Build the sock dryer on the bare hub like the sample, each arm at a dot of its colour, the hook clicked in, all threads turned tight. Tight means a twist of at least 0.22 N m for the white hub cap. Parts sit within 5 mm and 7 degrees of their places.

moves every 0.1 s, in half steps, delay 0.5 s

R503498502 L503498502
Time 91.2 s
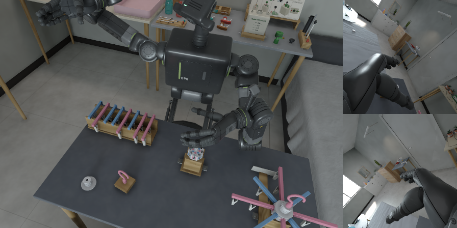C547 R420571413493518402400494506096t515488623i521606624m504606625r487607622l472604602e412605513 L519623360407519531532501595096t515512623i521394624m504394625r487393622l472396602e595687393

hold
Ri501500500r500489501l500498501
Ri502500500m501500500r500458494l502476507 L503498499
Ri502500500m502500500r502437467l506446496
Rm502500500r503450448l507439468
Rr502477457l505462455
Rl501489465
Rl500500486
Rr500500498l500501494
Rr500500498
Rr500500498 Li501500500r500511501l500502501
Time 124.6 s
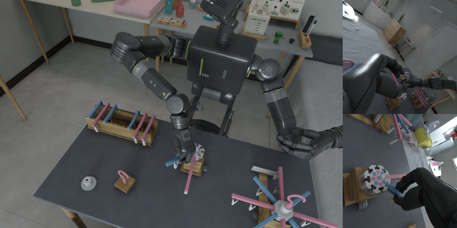C547 R519683366482598489549500413007t515535624i523556625m507557625r490543556l478542551e459610442 L594629355414519547548501588023t515472624i523434625m506434625r490460566l479461559e643686397

Rt500499500i500501500m500501500
Rt500499500i500502500m500502500
Rt500499499m500502499
Rt500498500i500503500m500503500
Rt500494500i500507500m500507500r500499502l500499501
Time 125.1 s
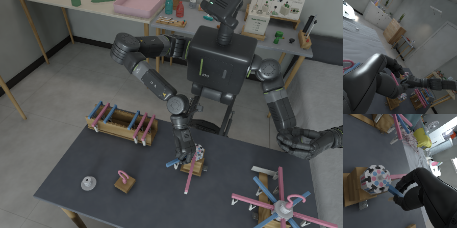C547 R519683366482598488549499413007t515534624i523556625m507557626r490543556l478542551e459611442 L594629355414519547548501588023t515472624i523434625m506434625r490460566l479461559e643686397

R499494502i500507500r500498506l501498505
R499478502t500497500r500498504l500499504
R495456504t501500500r500497504l501498504
R482430515500496500500r500498504l501498503e488462532
R464422532502490501500l501499503
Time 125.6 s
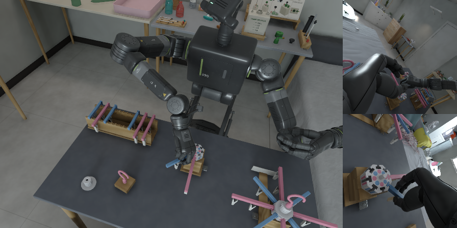C547 R519683366482598488549499413013t515532624i523559626m507560625r490543556l478542551e459611442 L594629355414519547548501588023t515472624i523434625m506434625r490460566l479461559e643686397

R435440554500482500500
R410472572501478498500r500500502l500500501
R395494581501474498500l500500501e414536607
R393500585503472499500r500501501l500500501e425538612
R395498584503472499500r500501501
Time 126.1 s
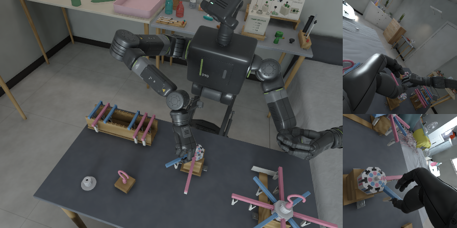C547 R518676367482598488550499413023t515527624i523566626m507566626r490539562l479539556e458607445 L594629355413519547548501588023t515472624i523434625m506434625r490460566l479461559e643687397

R398500583503472499500
R394500583503472499500
R394500583503472499500
R393500585503472499500e479546600
R394500586503472499500e489538592
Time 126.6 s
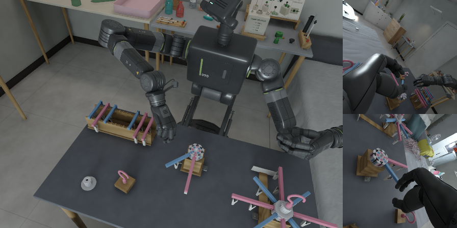C547 R497668383485598485565499424023t515528624i523566626m507566626r491539565l479539559e440610469 L593629356414519547548501588023t515472624i523434625m506434625r490460566l479461559e643686397

R395500584503472499500e495532579
R396500582504472500500e499530567
R394498583503472502500e504524559
R396502580503474502500
R410516572503476499500
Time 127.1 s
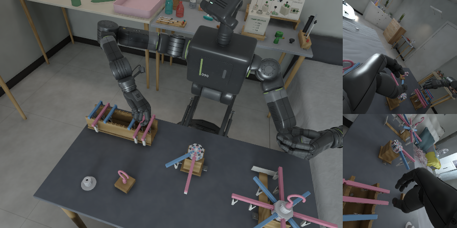C547 R472668403489598483581499442023t515528624i523566626m507566626r491540566l479539559e431623496 L593629355414519547548501588023t515472624i523434625m506434625r490460566l479461559e643686397

R427532559504480500500
R453548535
R478558517502496501500
R494556506
R501544503
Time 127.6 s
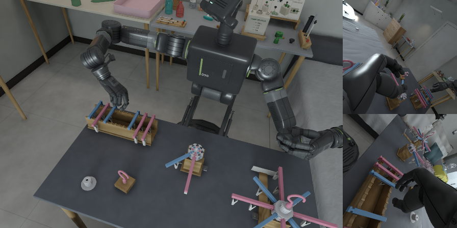C547 R447668423493598482592499462023t515528624i523566626m507566626r491540566l479539559e431630514 L593629356414519547548501588023t515472624i523434625m506434625r490460566l479461559e643686397

R502524501
hold
hold
hold
hold
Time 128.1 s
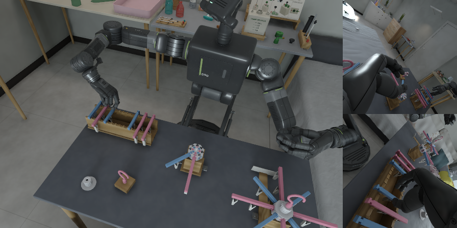C547 R436680431495598483596499471023t515528624i523566626m507566626r491540566l479539559e432634518 L593629355414519547548501588023t515472624i523434625m506434625r490460566l479461559e643686397

hold
R504498500
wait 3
R502510501500498500500
R502522501
R502530501502498501500
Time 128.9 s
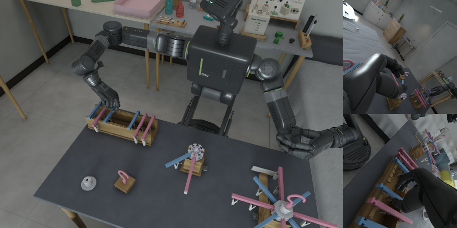C547 R437684431495598483596500470023t515528624i523566626m507566626r491540566l479539559e432634518 L593629356414519547548501588023t515472624i523434625m506434625r490460566l479461559e643686397

R502526501
R503516502
R502506504
hold
hold
hold
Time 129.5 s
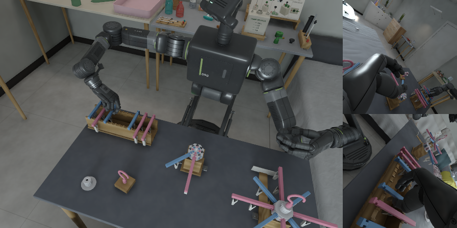C547 R437687431495598483596500471023t515528624i523566626m507566626r491540566l479539559e431635517 L593629356414519547548501588023t515472624i523434625m506434625r490460566l479461559e643686397

Rt500505500i501494499m499494499
hold
Ri500494500m500494500
Rt500504500i500496500m500496500
Rt500504500i500496500m500495500
Rt500504500i500495500m500495500
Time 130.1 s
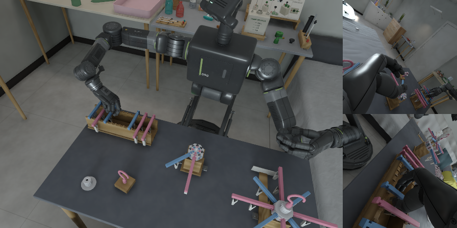C547 R437690431495598483596500472023t515528624i523566626m507566626r491540566l479539559e431635517 L593629356414519547548501588023t515472624i523434625m506434625r490460566l479461559e643686397

Rt500503499i499499499m500499499
Rt501511496i499496498m500496497r499500498l500501499
R500498500t501518493i498493497m499493496r500500497l501500497
Rt502520493i498491497m499491496r500500497l501500497
Ri498490497r500500497l501501497
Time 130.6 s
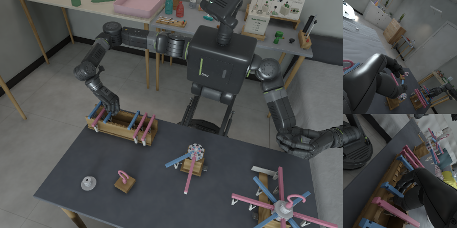C547 R437690431495598483596500472010t515533625i524558625m506558626r491540566l479539559e431635517 L593629356414519547548501588023t515472624i523434625m506434625r490460566l479461559e643686397

R503494502t502518494r500500497l501500498
R502476501m500490495r500500497l500500498
R502452501r500500497l500500498
R502418501
R504392500m499491496r500501497l500501498
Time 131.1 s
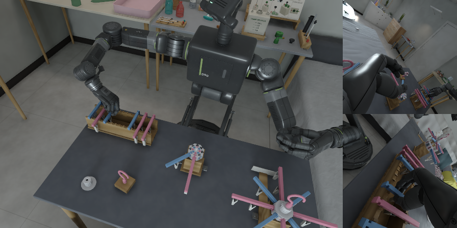C547 R437690431495598483596500472007t515536624i523558625m506558625r490540563l479539556e431635517 L593629356414519547548501588023t515472624i523434625m506434625r490460566l479461559e643686397

R510374495500498500500e498472485 Le501500498
R525378485500494500500e497464470
R557408464499486502500r499501499l500501499e496462453
R588446443499480502500e496464437
R607480431500478500500e497468424
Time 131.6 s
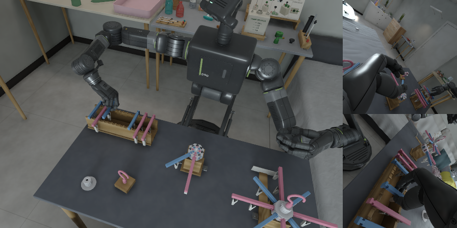C547 R437679431495598483596500472007t515535624i524557625m507557625r491540559l479540553e432634517 L593629356414519547548501588023t515472624i523434625m506434625r490460566l479461559e643686397

R612492427498476499500r500502499l500501499e501468417
R614498427498476499500e507468408
R612498427498476499500
R613500428498476499500
R612498427497476498500e527478393
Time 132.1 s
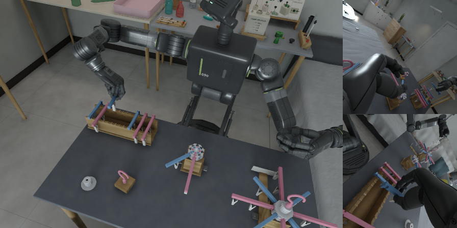C547 R449658423496598482598501481007t515535624i524557625m507557625r490541557l478541551e431626509 L593629356414519547548501588023t515472624i523434625m506434625r490460566l479461559e643686397

R612498427497474498500e537476389
R613496426496476500500e546478390
R612498427497476501500e555488386
R612498427498476499500e565494385
R611498429498476499500e574492393
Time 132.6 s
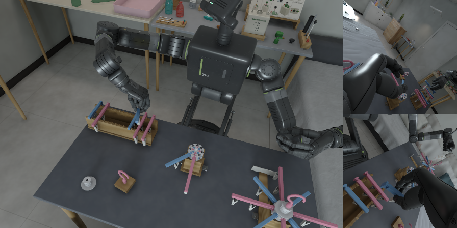C547 R477657404500598482600500502007t515535624i524557625m507557625r490543556l478542550e433619485 L593629356414519547548501588023t515472624i523434625m506434625r490460566l479461559e644686397

R611498429498476499500e585498395
R611494429497476498500e595504396
R609500428498476499500e606514403
R605502430497476501500e616522409
R600508435497478501500e621528419
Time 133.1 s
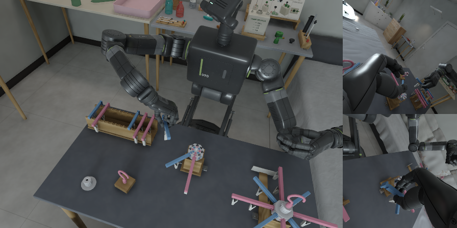C547 R504657386505598481597500522007t515535624i524557625m507557625r490543556l478542550e445615458 L594629355414519547548501588023t515472624i523434625m506434625r490460566l479461559e644686397

R582524449497482498500
R559544464498486499500
R531558479
R511562493
R500556500
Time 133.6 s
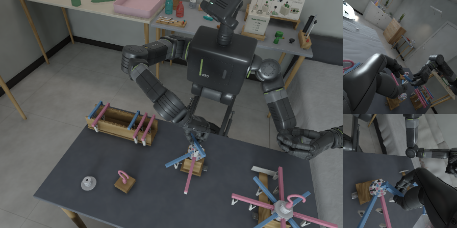C547 R531658367509598482591500542007t515535624i524557625m507557625r490543556l478542550e469616433 L594629355414519547548501588023t515472624i523434625m506434625r490460566l479461559e644687397

R498544503e496520500
R500526504498500499500
hold
R499498502
hold
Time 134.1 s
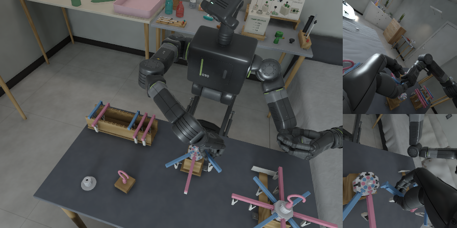C547 R542670360511598482587500549007t515535624i524557625m507557625r490543556l478542550e485625423 L594629355414519547548501588023t515472624i523434625m506434625r490460566l479461559e643686397

hold
R497502501507500497500
R496506500512500496500
R496510500e523526488
R499508502e511522493
R501508503
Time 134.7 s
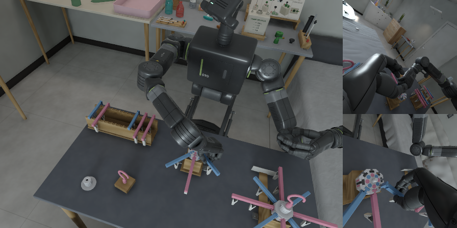C547 R542675360511598481587500549007t515535624i524557625m507557625r490543556l478542550e484628423 L594629355414519547548501588023t515472624i523434625m506434625r490460566l479461559e644686397

R500508504500500500500
R498504503
hold
hold
hold
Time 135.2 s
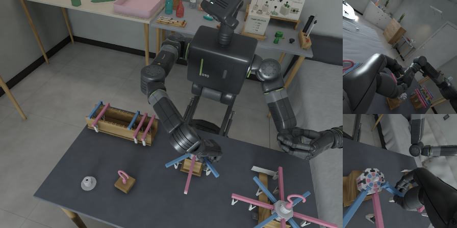C547 R542677360513598487587495549007t515535624i524557625m507557625r490543556l478542550e487632421 L594629355414519547548501588023t515472624i523434625m506434625r490460566l479461559e644686397

hold
hold
R497498505
hold
hold
